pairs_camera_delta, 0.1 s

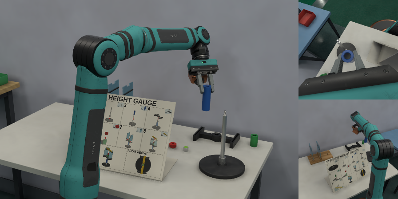R 225 -38 1719, 13 94 -33, -98 7 -21, 31. Camera 840, 0 -94 -34

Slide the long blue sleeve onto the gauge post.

position x=+36 y=-22 z=-51 rotation rx=-0.4 ry=+0.1 rz=-0.3 grip=-31
